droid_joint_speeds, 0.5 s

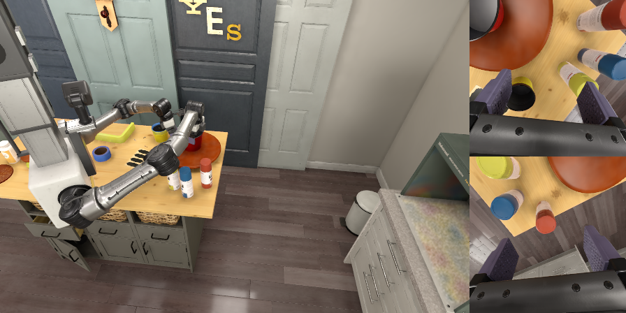R joints 111 4 -100 56 -63 89 -81, 619 22 367, 1 14 -99, 75 66 10, 94. L joints 84 42 -66 105 -96 95 49, 546 180 291, 22 -17 -96, -21 -97 12, 94. Torso joints 424. Base. Camera 258 -1068 1250, 36 65 -67, 89 -46 3

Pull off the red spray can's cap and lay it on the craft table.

[0.00, 0.00, 0.00, 0.00, 0.00, 0.00, 0.00, 0.00, 0.10, -0.13, -0.11, -0.03, -0.07, 0.05, 0.13, 0.00, 0.002, 0.000, 0.000, 0.000]
